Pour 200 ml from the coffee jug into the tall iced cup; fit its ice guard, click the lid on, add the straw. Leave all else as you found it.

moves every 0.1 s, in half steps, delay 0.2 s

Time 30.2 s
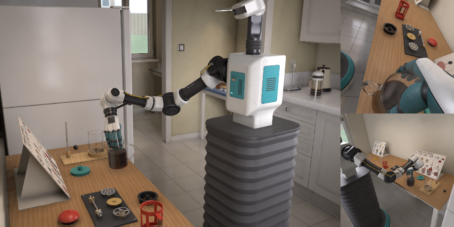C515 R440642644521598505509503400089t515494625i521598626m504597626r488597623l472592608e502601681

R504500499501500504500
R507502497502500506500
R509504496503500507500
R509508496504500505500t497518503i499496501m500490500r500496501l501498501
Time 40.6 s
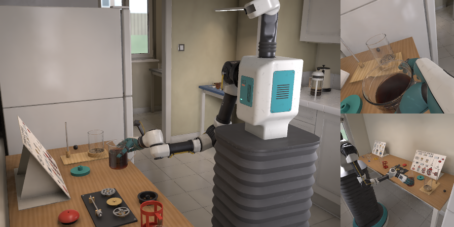C515 R438652643419557490488500599096t515486622i521607623m504607625r488607620l473597606e558630638

Rt500496499i500504499m500488500r500487500
Rt500510502i500493502m500499501r500496500l500503499
Rt501524503i500480504m500498501r500501500
Rt501538502i499478504m500497501r500504500
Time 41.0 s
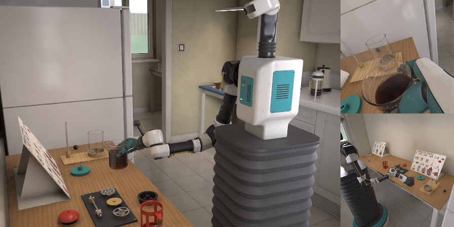C515 R438652643419557490488500599095t515491624i521606624m504595625r488593621l472591609e558630638

Ri499482503m500496500r500499500
Rr500496500
hold
Rr500501500
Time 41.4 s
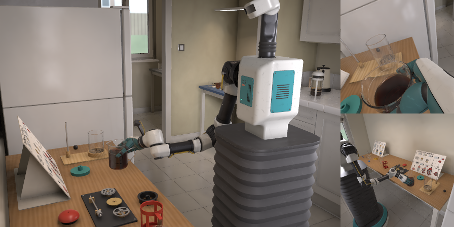C515 R438651643419557490488500599090t514494624i521601626m504595626r488594622l472595607e558630638

hold
hold
R501482497
R501464497t503535502r500499500
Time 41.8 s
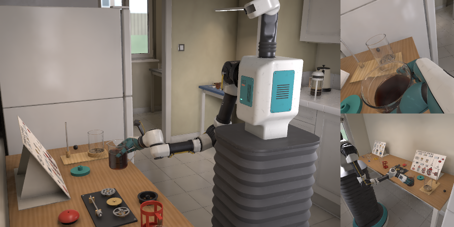C515 R438652643419557490488500599090t514494624i521601626m504595626r487594622l472595607e558630638

R499446498
R499440498t508535502m500496500
R503444497
R503454497t508535502
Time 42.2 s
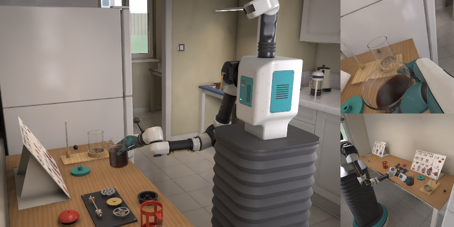C515 R437646643419558490488500599090t511494624i521601626m504595626r487594621l472595607e557630639

R503470497
hold
hold
R502494499
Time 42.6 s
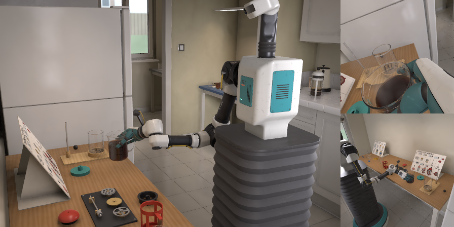C515 R438639643419557490488500599090t513494624i520601626m504595626r487594622l472595607e556629640

hold
hold
R502492499t508535502r500501500
hold
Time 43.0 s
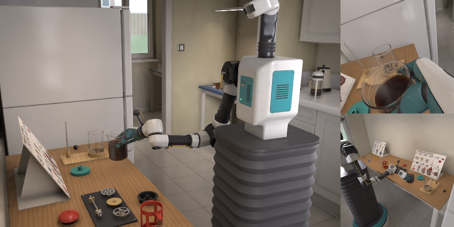C515 R437639643419557490488500599090t513494624i520601626m504595626r487594622l472595607e556629640

hold
Rr500498500
hold
R503494501500498500500
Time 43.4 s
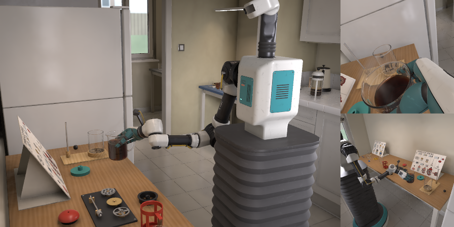C515 R437639643419557490488500599090t514494624i520601626m504595626r487594622l472595607e556629640

R502488521500494496500r500502500
R502482542503490492500
R503476566506484489500
R504476576505482485500t505536502r500498500
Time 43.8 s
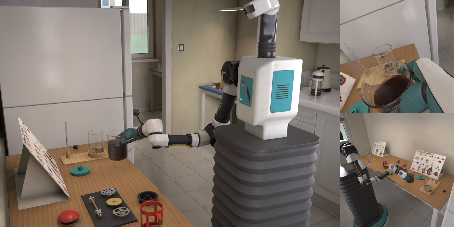C515 R437639646420559488485500599090t515493624i520601626m504595626r487594622l472595607e555627646

R503472583507480484500
R501472584507480484500
R496474581509478484500r500502500
R492474577509478484500
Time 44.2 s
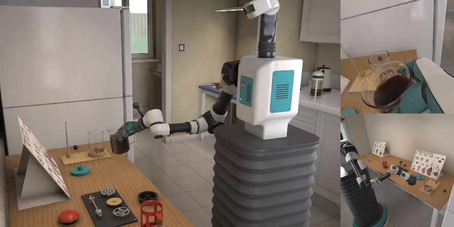C515 R437636661428567481473498596090t515494624i520601626m504595626r487593622l472595607e555610673

R488478572509478484500
R481480566509478484500r500497500
R475482557511478485500
R471484550511478485500e473456507
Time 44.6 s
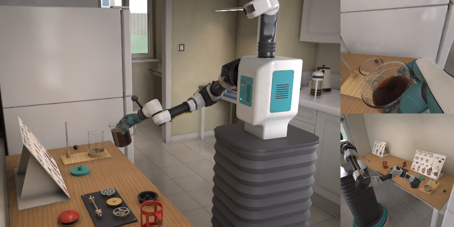C515 R436633676440575474458498591089t515494624i520601626m504595626r487595622l472595607e549578693

R469488547512480487500r500502500e495542487
R467490541510480487500e497576475
R467492537511480489500t501535501i500482502m500495500r500501500
R464494534511480489500i500482502r500497500
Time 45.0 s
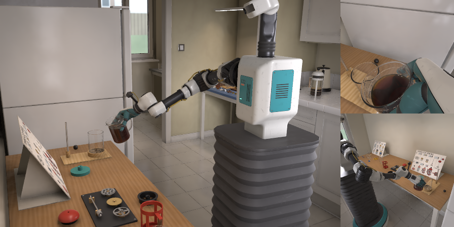C515 R430632687452583471444496583090t515494624i520601626m504595626r487594622l472595607e546577692

R463494532511480489500
R464496529511480489500
R467494526511480489500i500482502r500501500
R472494522510484492500
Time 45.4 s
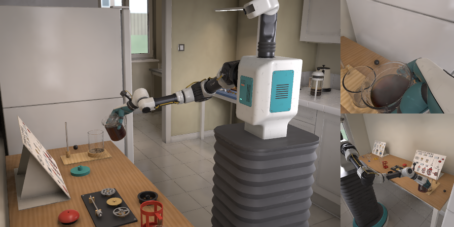C515 R423633694463588470433497574089t513494624i520600626m504595626r487593621l472595607e538589684

R483492511507490495500
Ri500482502r500499500
hold
hold
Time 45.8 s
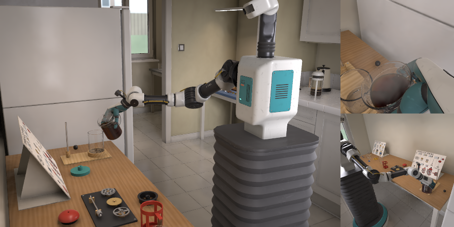C515 R417634698470591471426497567089t513494624i520600626m504595626r487594621l472595607e531592677

hold
R506492498502500499500
R507490497
hold
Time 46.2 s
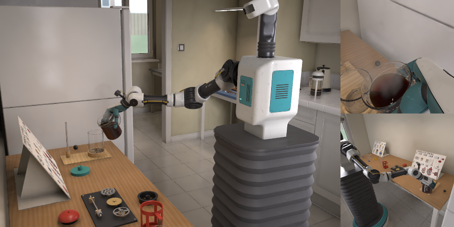C515 R417633698470591471426497567089t513494624i521600626m504595626r487593621l472595607e531592678

hold
hold
hold
hold
